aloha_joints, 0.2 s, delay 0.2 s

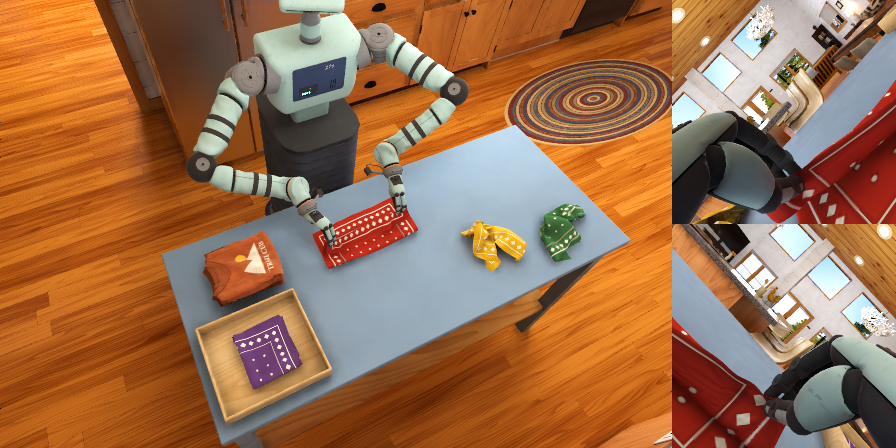R joints 51 58 -75 114 1 -66 116, 529 -160 896, 53 10 -84, 83 15 54, 0, tips 13 36 103, 19 45 105, 4 45 105. L joints 78 47 -107 115 14 -88 146, 509 100 896, 53 -9 -84, -83 14 -54, 0, tips 13 -35 103, 17 -47 105, 3 -46 104. Torso joints 279. Base. Camera 1203 -503 2098, -50 27 -82, 43 90 3
[1.362, 0.819, -1.873, 2.011, 0.245, -1.542, 2.547, 0.00, 0.013, -0.035, 0.103, 0.017, -0.047, 0.105, 0.003, -0.046, 0.104, 0.888, 1.008, -1.317, 1.990, 0.014, -1.146, 2.019, 0.00, 0.013, 0.036, 0.103, 0.019, 0.045, 0.105, 0.004, 0.045, 0.105, 0.279, 0.000, 0.000, 0.000]

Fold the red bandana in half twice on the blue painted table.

[1.335, 0.811, -1.864, 2.018, 0.240, -1.581, 2.559, 0.00, 0.015, -0.049, 0.097, 0.017, -0.035, 0.100, 0.003, -0.042, 0.102, 0.861, 1.008, -1.314, 2.000, -0.023, -1.155, 2.034, 0.00, 0.015, 0.051, 0.097, 0.017, 0.034, 0.100, 0.004, 0.041, 0.102, 0.279, 0.000, 0.000, 0.000]
